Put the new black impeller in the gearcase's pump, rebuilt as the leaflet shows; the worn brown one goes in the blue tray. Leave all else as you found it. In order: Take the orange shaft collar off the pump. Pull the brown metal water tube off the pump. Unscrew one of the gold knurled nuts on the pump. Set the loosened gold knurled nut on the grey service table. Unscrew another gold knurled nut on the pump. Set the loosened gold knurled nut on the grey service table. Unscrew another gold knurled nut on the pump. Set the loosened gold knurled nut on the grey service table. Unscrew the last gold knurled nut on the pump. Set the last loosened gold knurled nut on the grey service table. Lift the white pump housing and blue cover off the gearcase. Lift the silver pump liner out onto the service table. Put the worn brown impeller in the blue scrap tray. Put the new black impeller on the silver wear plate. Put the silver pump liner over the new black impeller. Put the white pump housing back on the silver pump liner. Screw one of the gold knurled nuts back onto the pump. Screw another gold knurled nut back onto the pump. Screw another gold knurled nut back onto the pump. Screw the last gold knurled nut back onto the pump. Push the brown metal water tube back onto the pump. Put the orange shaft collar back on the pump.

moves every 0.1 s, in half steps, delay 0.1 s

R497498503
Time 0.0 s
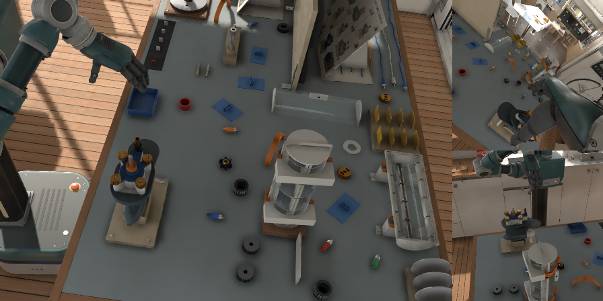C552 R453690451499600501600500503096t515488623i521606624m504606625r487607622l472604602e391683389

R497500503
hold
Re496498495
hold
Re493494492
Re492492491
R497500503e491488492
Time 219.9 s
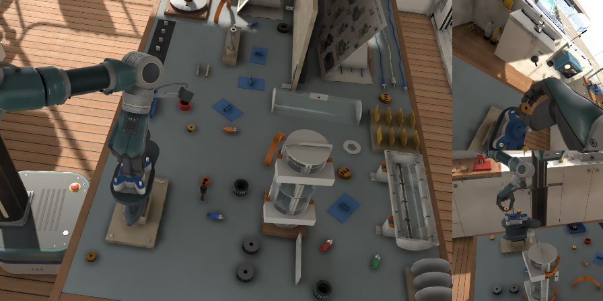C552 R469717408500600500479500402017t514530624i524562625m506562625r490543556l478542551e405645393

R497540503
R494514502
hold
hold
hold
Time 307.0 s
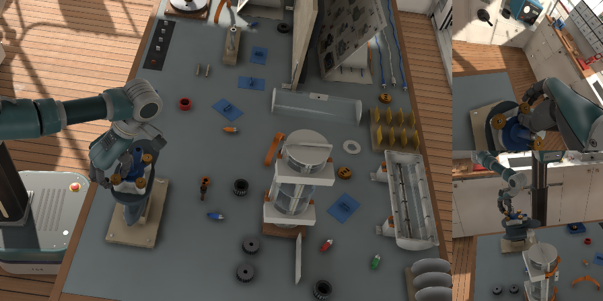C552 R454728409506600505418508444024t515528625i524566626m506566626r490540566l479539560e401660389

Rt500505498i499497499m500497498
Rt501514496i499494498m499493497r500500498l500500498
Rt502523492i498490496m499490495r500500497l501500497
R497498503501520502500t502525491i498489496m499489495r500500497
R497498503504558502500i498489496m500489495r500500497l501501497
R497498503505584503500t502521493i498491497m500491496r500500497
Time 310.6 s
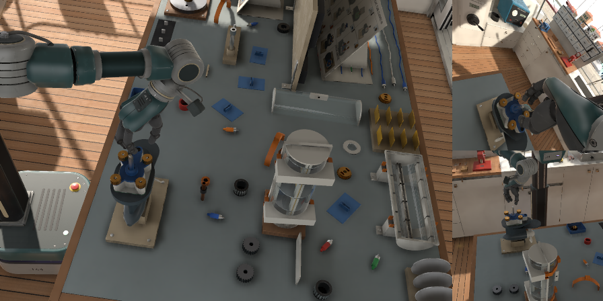C552 R473705418498600505417501444030t514524624i524569625m506569625r490541566l479539559e417640405

R570568535496408498500e540518540
R560584533496410498500
R557592532499410498500
R556596531499410498500e515554503
R553596531500412497500e505570488
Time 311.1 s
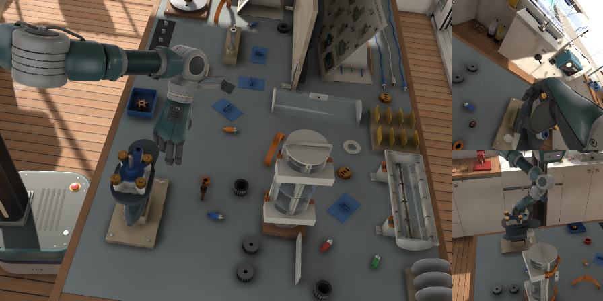C552 R491725427497600501487500401030t514524624i524569625m506569625r490541566l479539559e427644415

R553598531500414497500e505570490
R553596528500414494500e505556496
R549596529502418496500e503556497
R530586522500446497500
R511570509502476496500e503552503
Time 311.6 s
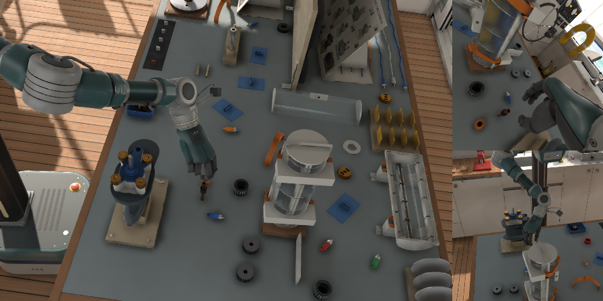C552 R506751434499600499559500419030t514524624i524569625m506569625r490541566l479539559e429659414

R501542504e500540500
R496516501
hold
R497500503500500500500
hold
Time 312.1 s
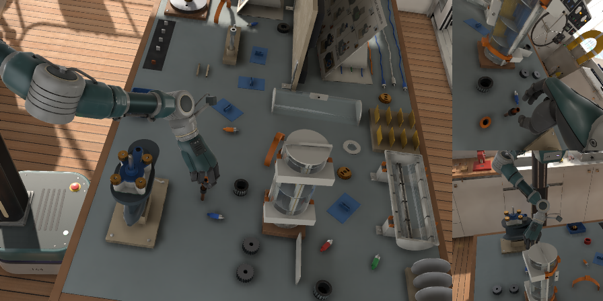C552 R506758434500600500563500423030t514524624i524569625m506569625r490541566l479539559e430666415

hold
R498526504t501502500i500499500m500498500e507512515
R500552506t501505499i500498499m500498499r500500499
R500556506t500501500i500499500m500499500
R500540503t500506499i499497499m500497499
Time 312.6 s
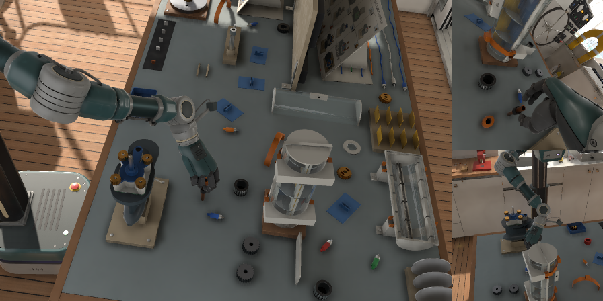C552 R507766435500600500563500423026t515527624i524567625m506568625r490541566l479539559e431669418

R497518500t501513497i499493499m500494498r500500497l500500498
Rt500502500i500499500m500499500r500499500l500500501
Rt500494501i501503501m501503501r500500501l500500501
hold
Rt500499501i500499501m500499501
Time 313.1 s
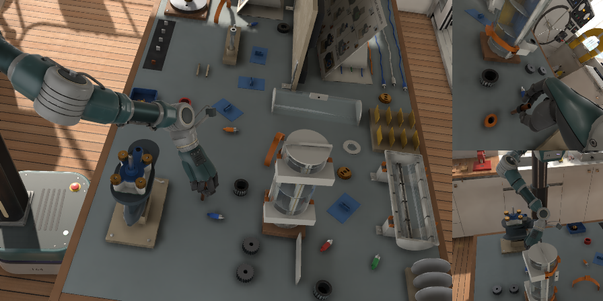C552 R507770435500600500563500422023t515529624i524566625m506567625r490540566l479539560e432672419

Rt500503500i500496500m500496500
Rt500504500i500495500
Rt500504500i500494500m500495500
Ri500495500m500496500
Rt500503501i500494500m500496501
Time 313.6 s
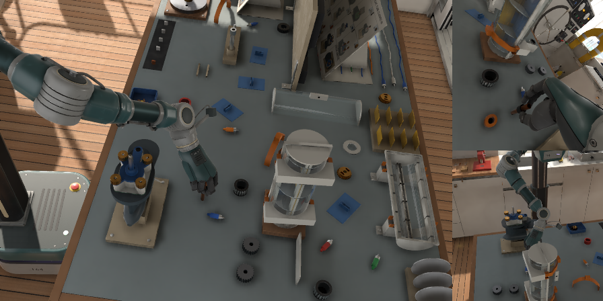C552 R507770435500600500563500422015t515532624i524561626m506562625r490540566l479539560e432672419

Rt500503500i500494500m500495500
Rt500504500i500494500m500495500
Rt500505500i500494500m500494500
Rt500503499i499498499m500499499
Rt500508497i499497498m500496497r500500498l500500498
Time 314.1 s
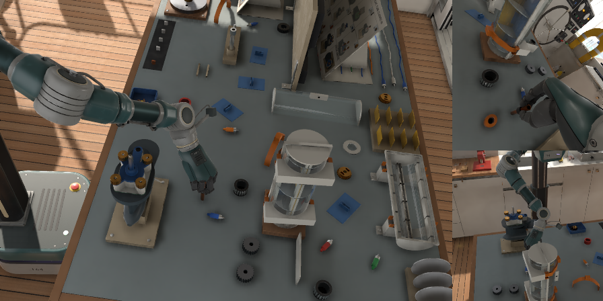C552 R507769435500600500563500422006t515534625i525554626m507557627r490540566l479539560e432672419

Rt501514495i498495497m499494496r500500497l501500497
R498494501t502514495i498494497m499493496
R498472501i498493498r500500497l501501497
R496446501t501512496r500500497
R484424503500492500500i499493497m500494498l500500498
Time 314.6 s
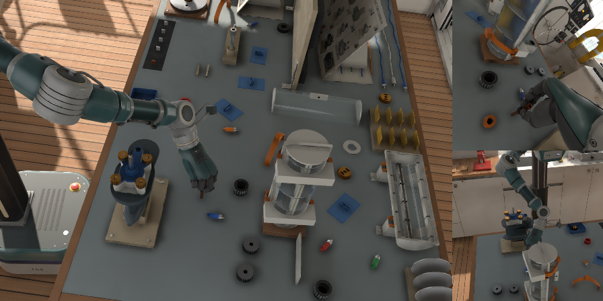C552 R507766435500600500563500423003t516537624i523554626m506556624r490540562l479540556e431671418

R472410501500484500500r500500497l500500498
R462404502500476500500
R457404503501472502500i498494498r500501497l500501498
R454406502500470503500
R456406504500470503500
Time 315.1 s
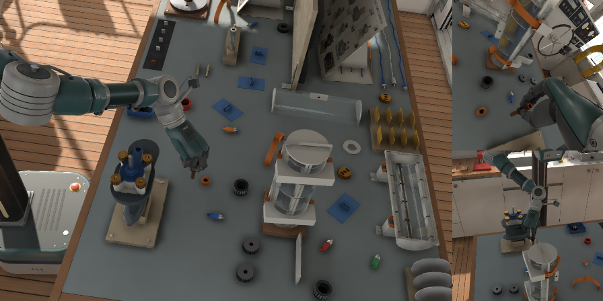C552 R499741434501600500577500436002t516537624i524553625m506556625r491541558l479540553e422657405

R457406503501470502500r499501498l500501498e441458456
R457406503501470502500
R454406502501470502500
R450410504500470500500
R435426504498468501500
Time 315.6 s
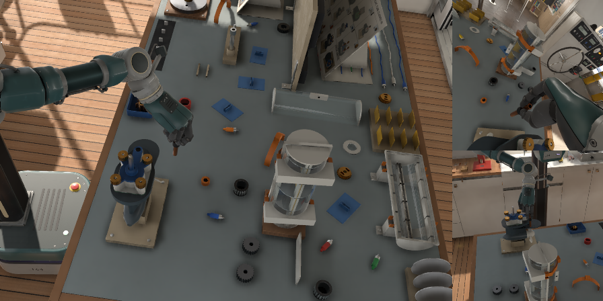C552 R487715434501600500592500461002t516537624i524553625m506556625r490542556l478542551e404647392

R419448504500466503500
R406474505501468502500
R408498503501472502500
R439524503501482502500
R477540504
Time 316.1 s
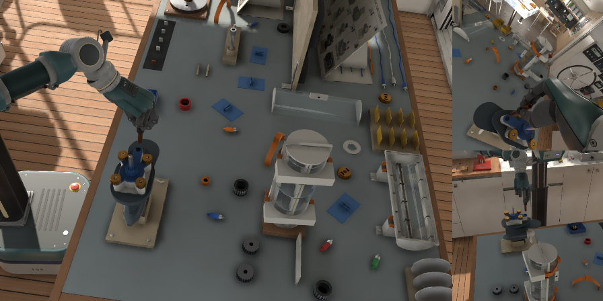C552 R465707434501600500599499488002t516537624i524553625m506556625r490542556l478542551e381653381

R497532505498498501500
hold
hold
hold
hold
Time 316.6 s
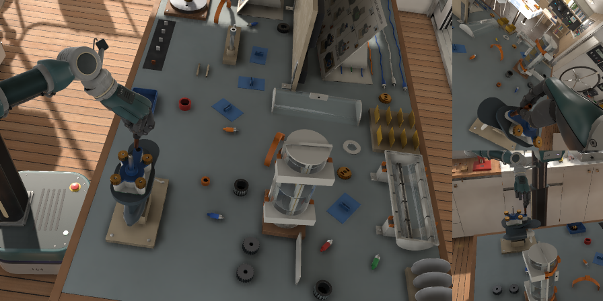C552 R464712435500600500599500490002t516537624i524553625m506556625r490542556l478542551e379655381

hold
R497500500499500490500
R494502500498500483500t500511496r500501500
R493510501499500487500
R495516504
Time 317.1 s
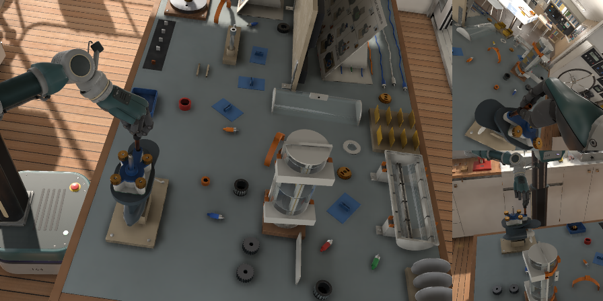C552 R464713434508600499599492490002t515537624i524553625m506556625r490542556l478542551e376657380

R498518501
R498516501m500493497
R497508503
hold
hold
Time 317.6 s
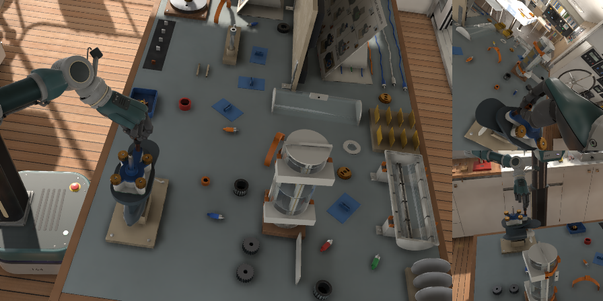C552 R464716434508600500599492490000t515538623i523551625m506556625r490543556l478542551e376657380

R497514503
R498530501
R498534501
R497528503
R497522503
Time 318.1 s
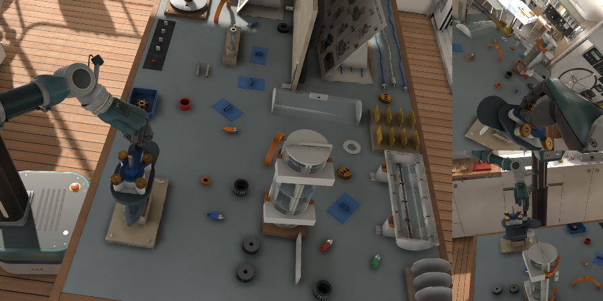C552 R464722434508600500599492490001t515538623i523551625m506556626r490543556l478542551e377658380

R498518504
R497520503t499511497i499497499
R496524501t501511497i499497499m499494498
R496524501
hold
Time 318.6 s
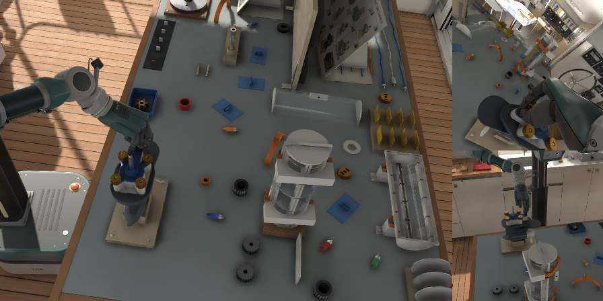C552 R464724434510599499599490490000t515539623i523549624m506555625r490543556l478542551e378658380

R496524498
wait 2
R496520498
R497514500
R499508498
R499502498
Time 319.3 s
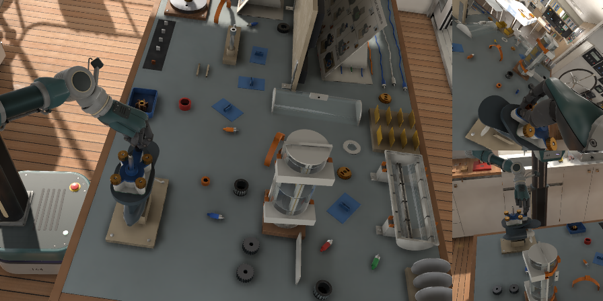C552 R464724435510600500599490490000t515538624i523550624m505556625r490543556l478542551e378658380

R497496500
R497492500
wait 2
Rt501509497m500494497
Rt500503499i500499499m500498499
R500492500t500499500i500501500m500501500
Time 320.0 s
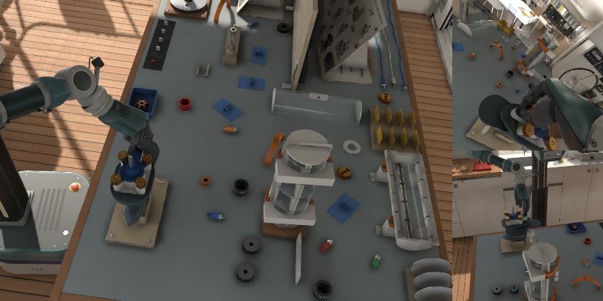C552 R464724434508600500599492490001t515538624i523551625m505557626r490543556l478542551e377658380

Rt500498500i500501500m500501500
Rt500498500i500502500m500501500
Rt500498500i500502500m500502500
Rt500495500i500507500m500505499r500499502l500499501
Rt500490500i500515500m500510499r500497503
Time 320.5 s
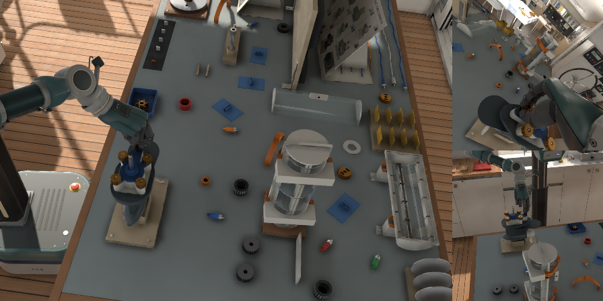C552 R464723434508600500599492490008t515535624i524555625m505560626r490543556l478542551e377658380

Rt500487500i500522499m500512499r500498506l500498505
Ri500514500m501509500r500499504l500499504
Ri500505500r500500503
Rr500500502l500500502
R497500503r500500502
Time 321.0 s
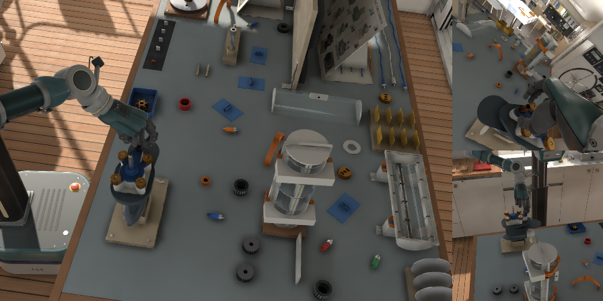C552 R464723434508600500599492490037t515521624i524573625m506572625r490540562l478540556e377658380

Rr500500502
R497496503r500500502l501500502
R497474503r500500502
R501450504r500500502
R518442508500506500500l500500501
R537446515500512500500
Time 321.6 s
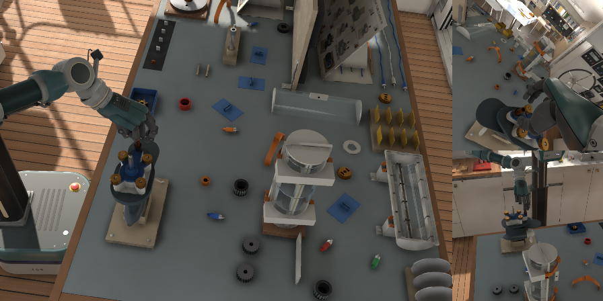C552 R465716434509600500599491489037t515521624i524573625m506572625r490540566l479540558e376658380

R566468525498518501500
R584498530500526503500
R584530533500530503500
R572554528500530503500
R554574519501530502500
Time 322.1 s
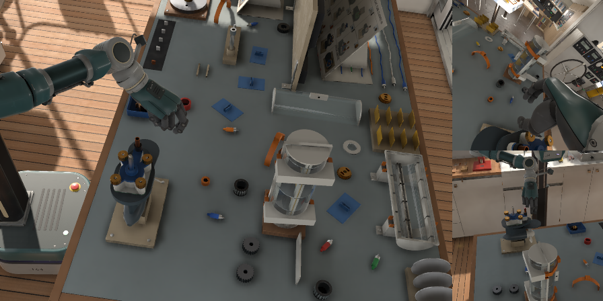C552 R484716441505600498595494468037t515521624i524573625m506572625r490540566l478539559e399650389

R542586514500528500500
R536590514500528500500
R537592515500528500500
R537592515501526502500
R537590515501526502500
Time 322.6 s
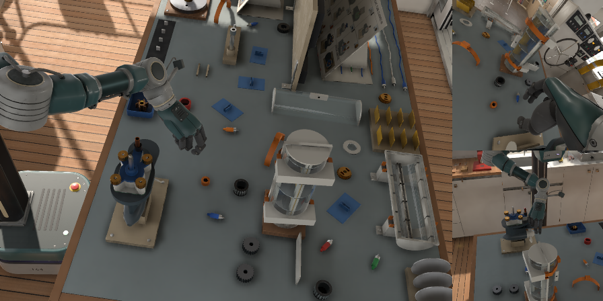C552 R496740445502600499583497444037t515521624i524573625m506572625r490540566l478539559e419658403

R537588515500526500500
R537590515500526500500
R536590514502526499500
R532588512502524499500
R518574508500514500500
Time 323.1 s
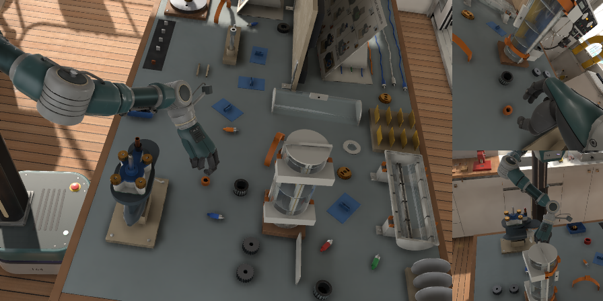C552 R506766449500600500566500425037t515521624i524573625m506572625r490540566l478539559e432673420

R504554505
R497528500
hold
hold
hold
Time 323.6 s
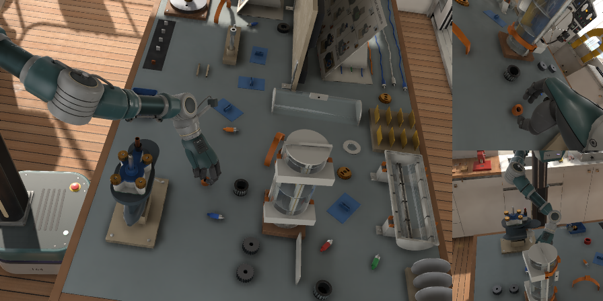C552 R508776449500600500563500422037t515521624i524573625m506572625r490540566l478539559e434682428

hold
R500518503
R501538502
R500540503
R498528501
R498512501
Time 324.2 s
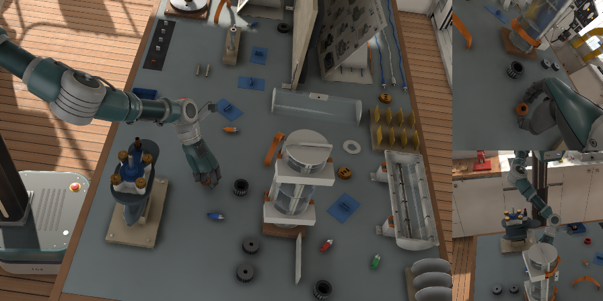C552 R508782450500600500563500422037t515521624i524573625m506572625r490540566l478539559e434686431

hold
R498498501
hold
Rt500502500i500499500m500497500
Rt500504500i500496500m500495500
Rm500495500
